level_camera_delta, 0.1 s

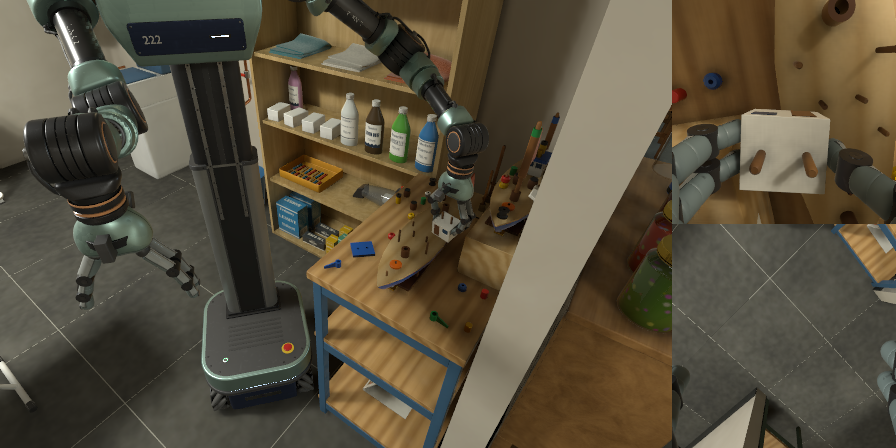R -289 432 389, 0 100 0, 98 0 22, 126, tips 0 -75 146, 12 74 147, -12 74 147. L 288 623 801, -2 100 0, -65 -1 76, 49, tips 0 33 145, 12 -33 147, -12 -32 146. Base. Camera 785, 0 62 79, 100 0 0

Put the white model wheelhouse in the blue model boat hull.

R500500500500500500500 L501497514501519503485t500483496i500513498m500513498 B500500500
